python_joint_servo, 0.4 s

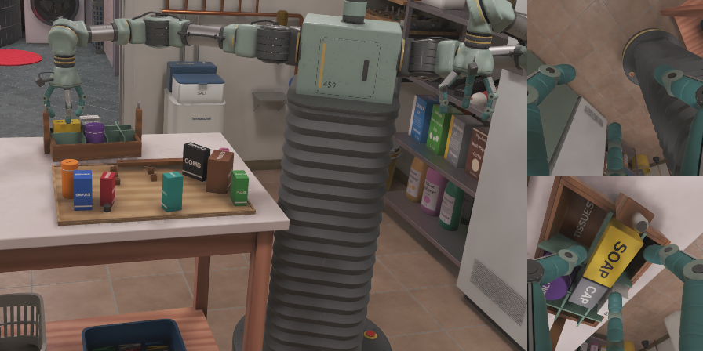R joints 97 107 -98 55 -125 106 -115, 111 -813 993, -1 0 -100, -87 -49 0, 69, tips 0 -42 147, 37 22 147, -37 22 147. L joints 113 58 -79 119 -118 141 -59, 368 285 1214, 0 0 -100, 34 -94 0, 92, tips 0 53 146, 47 -27 147, -46 -27 147. Torso joints 432. Base. Camera 2045 -20 1648, -93 -9 -37, -13 99 8
right.servo_j([1.692, 1.871, -1.713, 0.962, -2.176, 1.854, -2.010])
right.gripper.move(0.069)
right.move_thumb(0.000, -0.042, 0.147)
right.move_index(0.037, 0.022, 0.147)
right.move_middle(-0.037, 0.022, 0.147)
left.servo_j([1.970, 1.020, -1.386, 2.077, -2.068, 2.461, -1.022])
left.gripper.move(0.092)
left.move_thumb(0.000, 0.053, 0.146)
left.move_index(0.047, -0.027, 0.147)
left.move_middle(-0.046, -0.027, 0.147)
torso.move(0.432)
base.move(0.000, 0.000, 0.000)

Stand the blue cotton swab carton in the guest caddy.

right.servo_j([1.595, 1.875, -1.558, 1.020, -2.235, 1.951, -2.016])
right.gripper.move(0.076)
right.move_thumb(0.000, -0.046, 0.147)
right.move_index(0.041, 0.023, 0.147)
right.move_middle(-0.040, 0.024, 0.147)
left.servo_j([1.970, 1.021, -1.386, 2.077, -2.068, 2.461, -1.023])
left.move_middle(-0.047, -0.027, 0.147)
